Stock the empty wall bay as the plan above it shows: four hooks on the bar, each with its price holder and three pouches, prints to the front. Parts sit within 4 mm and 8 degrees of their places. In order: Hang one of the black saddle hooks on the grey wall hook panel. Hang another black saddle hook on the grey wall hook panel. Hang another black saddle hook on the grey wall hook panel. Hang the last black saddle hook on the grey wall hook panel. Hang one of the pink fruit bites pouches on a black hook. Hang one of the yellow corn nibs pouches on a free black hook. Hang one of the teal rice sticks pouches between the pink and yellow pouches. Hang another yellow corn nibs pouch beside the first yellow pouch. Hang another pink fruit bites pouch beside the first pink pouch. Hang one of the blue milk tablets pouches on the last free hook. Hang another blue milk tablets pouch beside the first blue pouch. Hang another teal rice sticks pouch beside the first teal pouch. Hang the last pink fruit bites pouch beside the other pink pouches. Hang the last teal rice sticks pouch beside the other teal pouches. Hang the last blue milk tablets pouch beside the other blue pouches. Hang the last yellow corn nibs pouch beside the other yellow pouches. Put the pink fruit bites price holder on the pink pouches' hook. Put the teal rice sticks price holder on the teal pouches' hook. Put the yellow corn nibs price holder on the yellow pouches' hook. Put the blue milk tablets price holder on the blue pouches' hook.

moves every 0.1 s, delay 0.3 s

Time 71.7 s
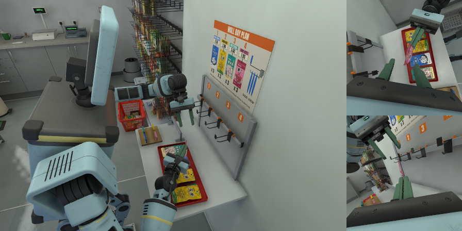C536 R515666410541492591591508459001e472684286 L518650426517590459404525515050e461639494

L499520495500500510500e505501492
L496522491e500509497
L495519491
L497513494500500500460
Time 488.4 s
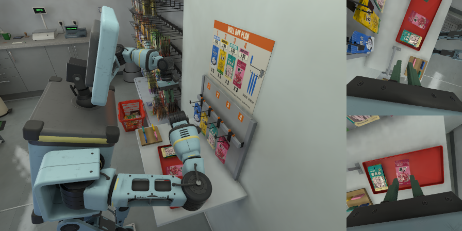C536 R513678409515599505526501403030e517638330 L495648477510597476408500461017e418591520

R499529498499501503500
R499514499
R499505500500500501500
hold
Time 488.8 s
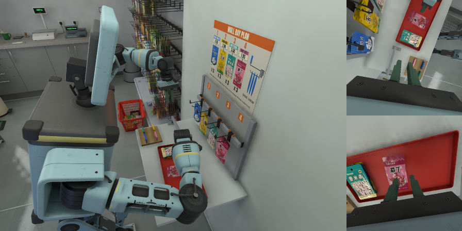C536 R511703404502600500524500403030e514649327 L495648477510597476408500461017e418591520

hold
R500505501500501500500 L503498491500501497500
R500512502500503500500 L506496479500503493500
R500519503500504500500 L511495464502505489500
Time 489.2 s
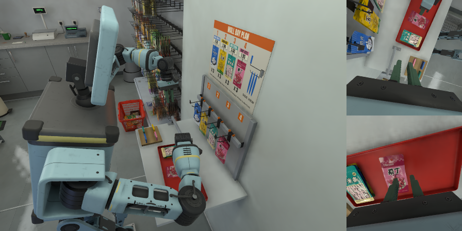C536 R511707404500600500524500403030e513651327 L495648477510597476408500461017e418591520

R501522504500504500500 L514495453503506485533e512487491
R500520503500503500500 L516497447503506483500e517484487
R501514502500502499500 L516499447503506482500e520483484
R500508501 L516503447503506482500e526485480
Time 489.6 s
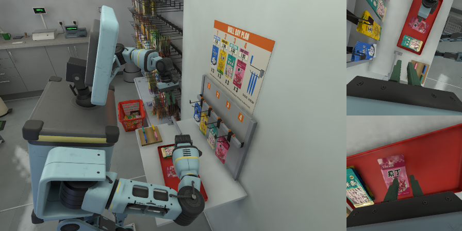C536 R511711405500600500520500402030e512653328 L498646469518596477407509464017e421590519

R500505500500500500484 L515506450503506484500e528486478
R500503499 L511506464502505488500e521489482
L506505477501503493500e516504493
L503504485501502496500e519535508
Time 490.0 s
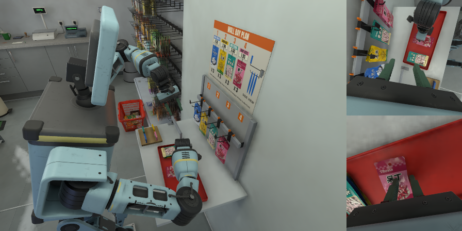C536 R511718406500600500517500401030e511656329 L505646446540589480410535474050e430583512

L503503492501501497500e517542511
Le507524507
hold
R500501500500500500497 L500499499
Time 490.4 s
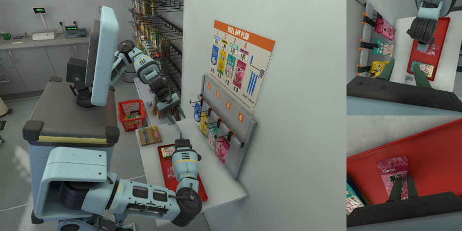C536 R511718406500600500517500401015e511657329 L508648434550584479413546480050e439586509

R500501500500500500490
R500501500500500500495
hold
hold
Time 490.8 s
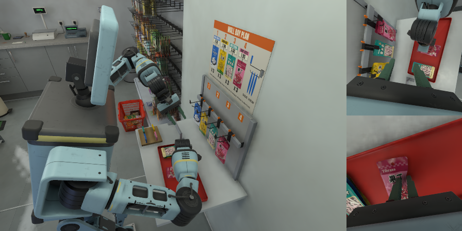C536 R511718406500600500517500402012e510656329 L509648434551584480414548480050e441592510

R501501500500500500495
hold
R500501500
hold
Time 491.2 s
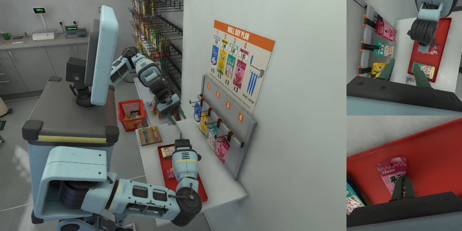C536 R511718406500600500517500402006e510656329 L509649434551584480414548480050e441592510

hold
hold
hold
hold
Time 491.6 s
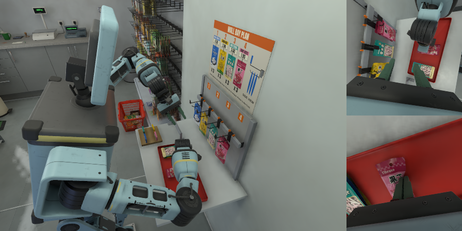C536 R511718406500600500517500402002e510656329 L509649434551584480414548480050e441592510

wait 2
R500500500
R500494500
R500486500
R501474501501500499500
R501467501503499496500
R503466503510496490500
R504469505516493484500
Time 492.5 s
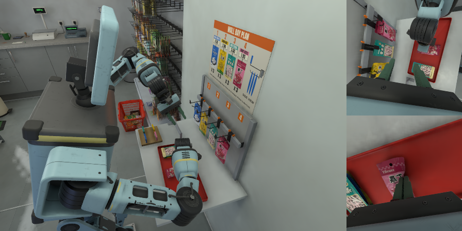C536 R511716406500600500517500401002e511655328 L509649434551584480414548480050e441592510

R505471507519491479500
R505472508521490475500
R505472509521490473500
R504472509520491473500
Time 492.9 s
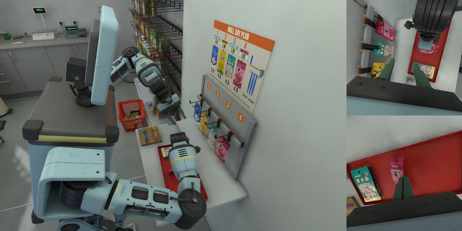C536 R512702408514598515523511403001e513650322 L509649434551584480414548480050e441592510

R503471509519491472500
R502471510519492471500
R502471511518493470500
R501472511517494469500
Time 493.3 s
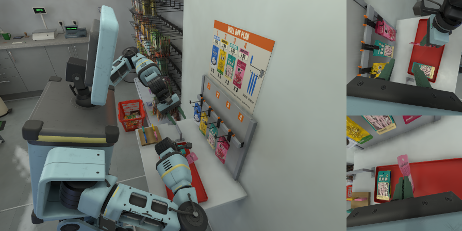C536 R514689411544577546544527414001e512650311 L509649434551584480414548480050e441592510

R501472511516495469500
R500473511515496470500e493515501
R499478509511498476500
R499486507507499483500
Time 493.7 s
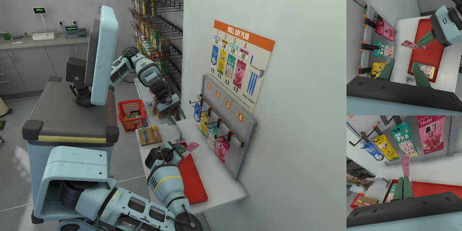C536 R515676416563537568564524427001e508656306 L509649434551584480414548480050e441592510

R500492504504500490500
R500498501
hold
hold
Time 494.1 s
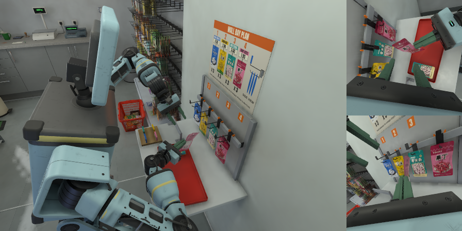C536 R514667419567502574574512433001e506661307 L509648434551584480414548480050e441592510

hold
hold
hold
hold
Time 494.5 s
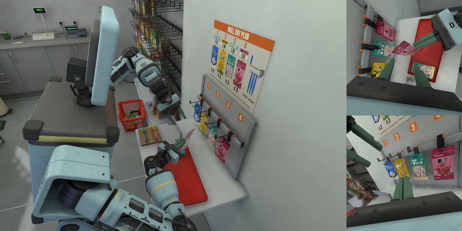C536 R514666420567499574574511433001e506662307 L509648434551584480414548480050e441592510

hold
hold
hold
hold
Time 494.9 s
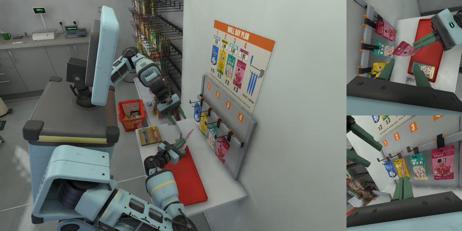C536 R514666420567499574574511433001e506662307 L509649434551584480414548480050e441592510

hold
hold
hold
hold
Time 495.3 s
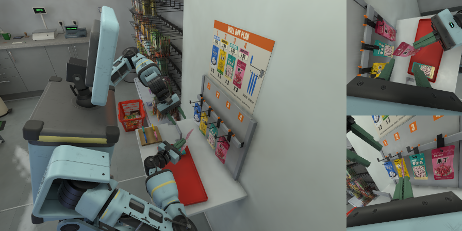C536 R514666420567499574574511433001e506662307 L509649434551584480414548480050e441592510

hold
hold
hold
hold
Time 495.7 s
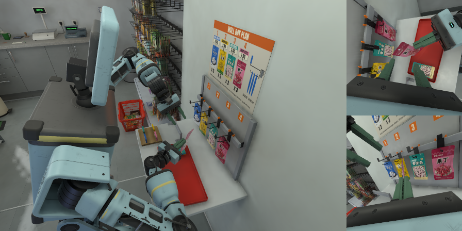C536 R514666420567499574574511433001e506662307 L509649434551584480414548480050e441592510

hold
hold
hold
hold
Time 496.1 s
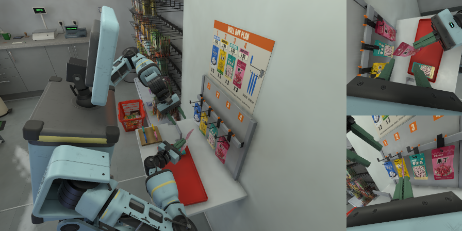C536 R514666420567499574574511433001e506662307 L509649434551584480414548480050e441592510

hold
hold
hold
hold
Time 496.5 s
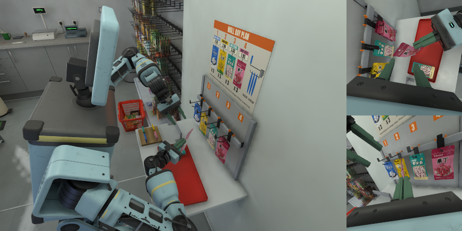C536 R514666420567499574574511433001e506662307 L509649434551584480414548480050e441592510

hold
hold
hold
hold
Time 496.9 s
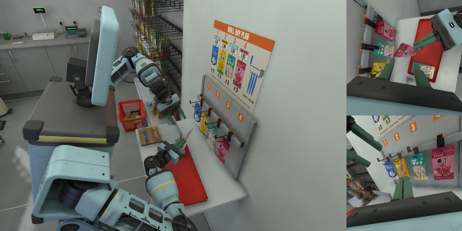C536 R514666420567499574574511433001e506662307 L509649434551584480414548480050e441592510

hold
hold
L504501499500503503500
L508503499500508507500
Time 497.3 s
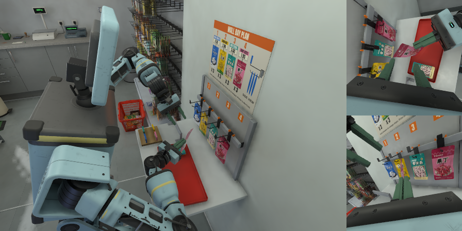C536 R514666420567499574574511433001e506662307 L509649434551584480414548480050e441592510

L514506499500514513500
L518507499500518517500
L519508498500520519500
L519507498500521519500
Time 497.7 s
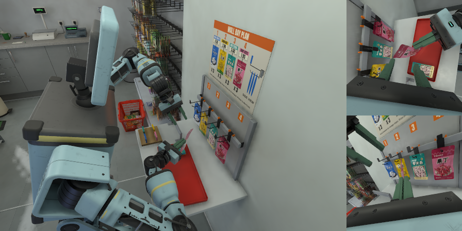C536 R514666420567499574574511433001e506662307 L510649434548585478412545483050e443593510

L519507498500522520500
L518506499500521519500
L517506500500519517500
L516504501500517515500
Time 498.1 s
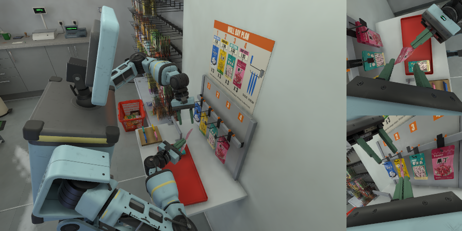C536 R514666420567499574574511433001e506662307 L517652433517593469403521508050e454598502

L513506501500516514500
L510510499501514512500
L504514497501510509500
L497519496501505505500
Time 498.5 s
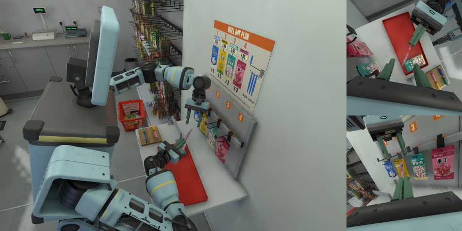C536 R514666420567499574574511433001e506662307 L525655433478592469409492540050e469605485

L493520497
L493516498e498503507
L496510499500500500460
L499505499500499500460
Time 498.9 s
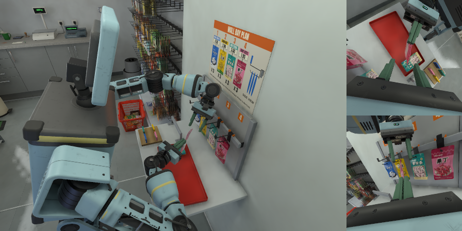C536 R514666419567499574574511433001e506662307 L527660431460588473418480554050e476611471

L500503500500499500461
hold
hold
hold
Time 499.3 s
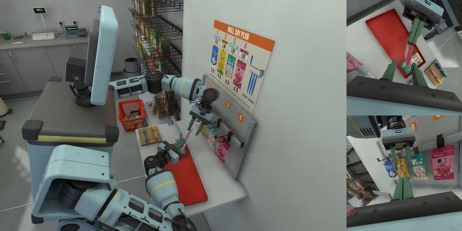C536 R514666420567499574574511433001e506661307 L525665430460588474418479554032e475612473

L500500500500500500497
hold
hold
hold
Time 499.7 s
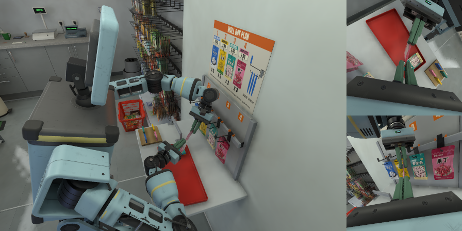C536 R514666420567499574574511433001e506661307 L525665431461588474418480554006e475612474

hold
hold
hold
hold
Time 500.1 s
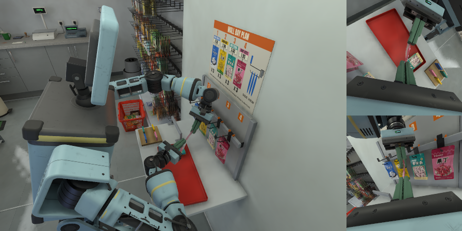C536 R514666420567499574574511433001e506661307 L525665431461588474418480554002e475612474

hold
R500500500500500500529
R499500500
R497500497 L502501498501497500500
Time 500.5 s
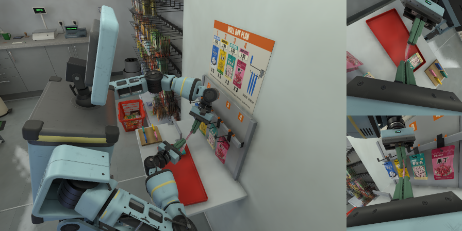C536 R514666420567499574574511433001e506661307 L525665431461588474418480554002e475612474

R493500492500499500500 L505501495503492500500
R490500484500497499500 L508501490505487499500
R490499477500493496500 L509500486507482499500
R500496475501487493500 L510500483508476498500
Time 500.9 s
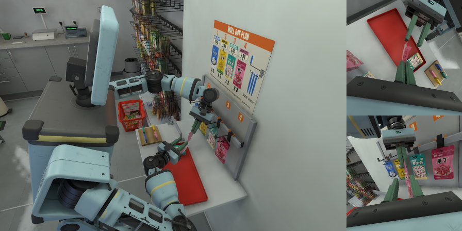C536 R513666419567499574574511433030e506661307 L526665430462589474416479551002e475612473

R513494477502483491500 L510500482509472498500
R518495485502486492500 L509500482508471497500e500486498
R517497492501491494500 L508501482507471497500
R511498498 L507501484506470497500
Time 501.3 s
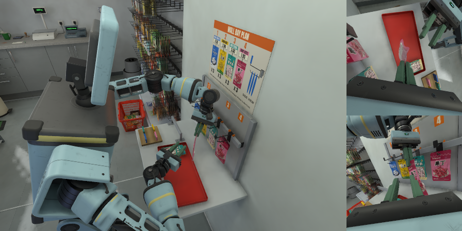C536 R512665409556493583583506444030e503657293 L530665424472592474405477521002e476610471

R504499499500499499500 L507500486504469497500
R500500500e502497501 L509500489503469497500
L512500493502470498500
L513501496502473498500
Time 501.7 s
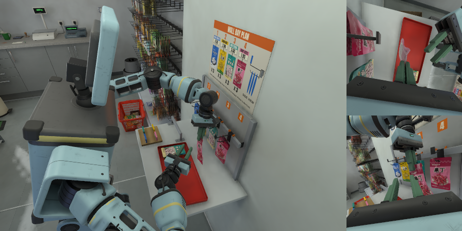C536 R518664407545488588589500454030e501651283 L533666416487596475405480476002e475605470

R500501500500500500500 L513501498501477498500e499491496
L510500499500484498500e499489495
R500500500 L507500501500490498500e498489496
L504500501500495499500
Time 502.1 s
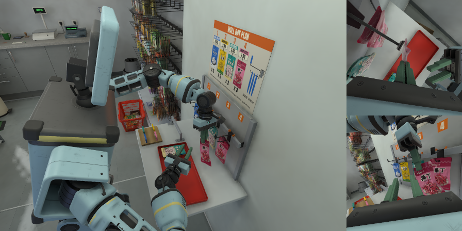C536 R517664406545488588589500454030e501650283 L538666414500597476423485438002e475602470

L501500500500498500500
hold
hold
hold
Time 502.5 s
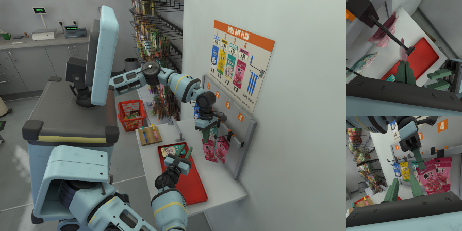C536 R517664406545488588589500454030e501650283 L541666414505597476431486429002e474598468

hold
hold
hold
hold
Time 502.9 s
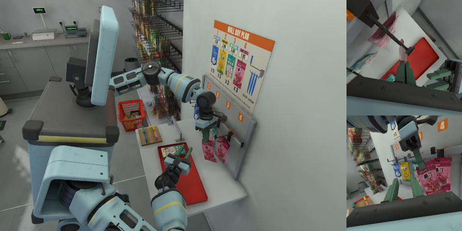C536 R517664406545488588589500455030e501650283 L541666414505597476432486428002e474598468

hold
hold
hold
hold
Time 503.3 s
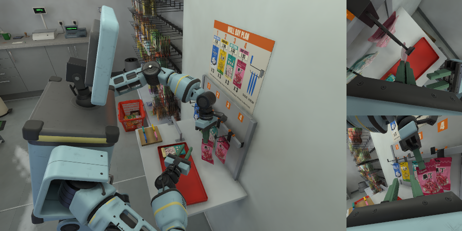C536 R517664406545488588589500455030e501650283 L541666414505597476432486428002e474598468

hold
hold
hold
hold
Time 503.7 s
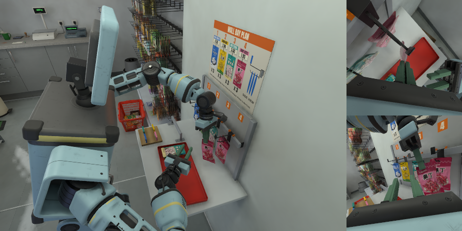C536 R517664406545488588589500455030e501650283 L541666414505597476432486428002e474598468

hold
hold
hold
hold
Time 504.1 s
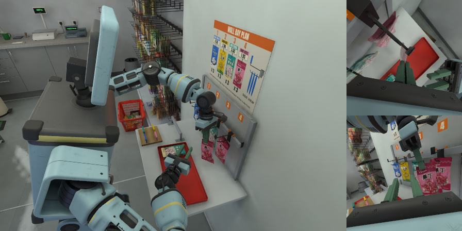C536 R517664406545488588589500454030e501650283 L541666414505597476432486428002e474598468

hold
hold
hold
hold
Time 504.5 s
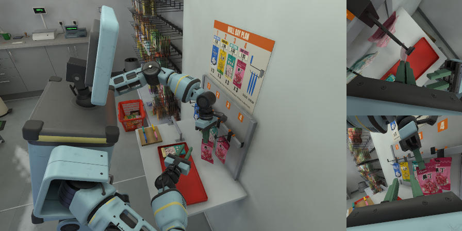C536 R517664406545488588589500454030e501650283 L541666414505597476432486428002e474598468

hold
hold
hold
hold
